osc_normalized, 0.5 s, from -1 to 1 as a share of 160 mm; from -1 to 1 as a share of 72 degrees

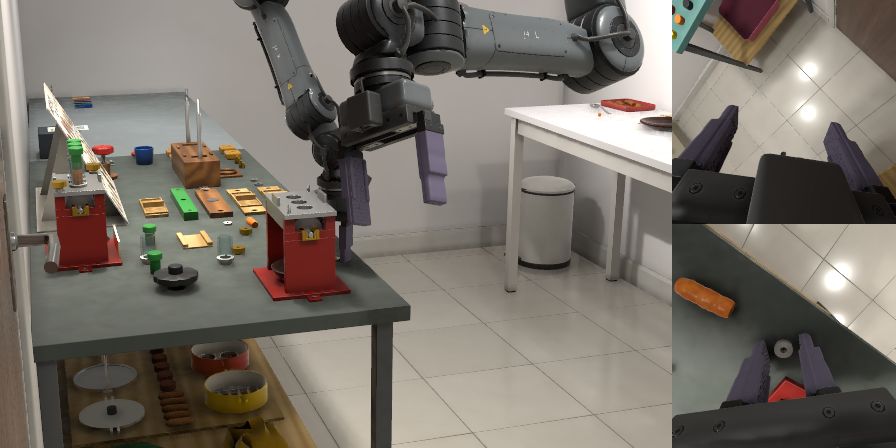R 134 -238 14, 0 0 -100, -48 88 0, 33. L 527 493 327, 18 44 -88, 29 -88 -38, 94. Base. Camera 1136 1326 593, -52 -81 -27, -84 54 0

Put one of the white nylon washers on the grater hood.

[0.002, -0.001, -0.007, 0.000, 0.000, 0.000, 0.94, 0.000, 0.000, 0.000, 0.000, 0.000, 0.000, -1.00, 0.000, 0.000, 0.000]
